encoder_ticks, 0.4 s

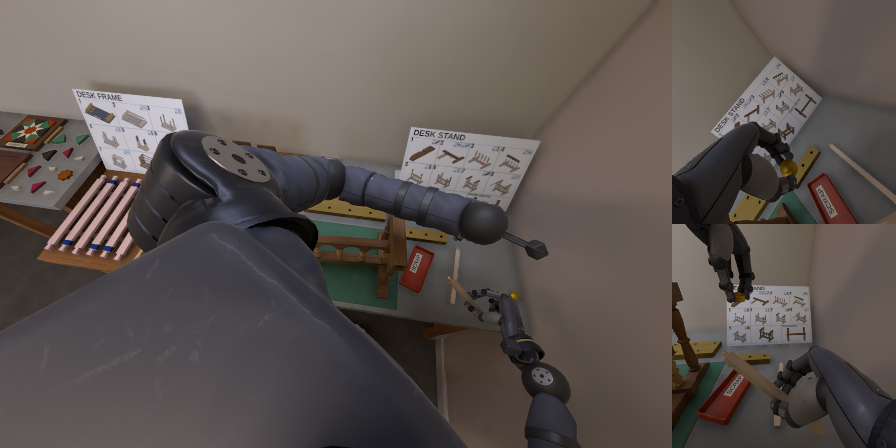R joints 8 27 -36 87 76 -28 -13, 473 -52 119, -4 64 -77, 92 33 23, 10, tips 15 27 124, 23 53 125, 6 51 125, -10 42 56, -22 42 51. L joints 40 24 -63 109 8 -100 80, 513 94 248, 2 1 -100, -93 -36 -3, 19, tips 14 -27 125, 24 -61 126, 6 -61 125, -10 -43 55, -22 -42 50. Torso joints 911. Base. Head 54 61. Camera 89 53 801, 28 39 -88, 81 -59 0
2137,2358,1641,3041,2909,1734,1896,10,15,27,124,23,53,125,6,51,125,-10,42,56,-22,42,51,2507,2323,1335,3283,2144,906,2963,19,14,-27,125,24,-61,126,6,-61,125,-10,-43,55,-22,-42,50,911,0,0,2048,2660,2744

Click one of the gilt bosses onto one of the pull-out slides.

2090,2282,1718,2977,3169,1722,1726,0,16,36,123,23,51,124,6,47,123,-10,42,56,-22,42,51,2532,2263,1271,3306,2156,926,2905,4,15,-44,120,22,-53,123,5,-54,122,-10,-44,55,-22,-42,50,911,0,0,2048,2660,2745
